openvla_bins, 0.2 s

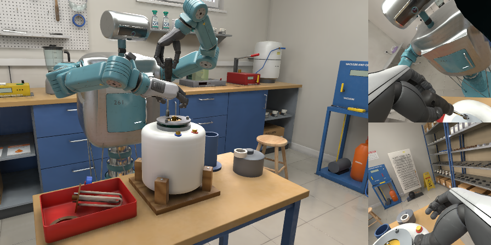R -38 -68 849, 18 36 92, 97 8 -22, 46, tips 15 16 124, 21 77 126, 4 77 125. L -60 -221 996, -3 97 25, 95 11 -31, 25, tips 15 -26 124, 21 -67 126, 4 -64 125. Base. Camera 1243, 3 -97 -26

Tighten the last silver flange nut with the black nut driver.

128 128 128 128 128 128 122 128 128 128 128 128 128 128 128 128 128 127 128 128 128 128 26 127 127 128 128 129 128 128 129 127 128 128 128
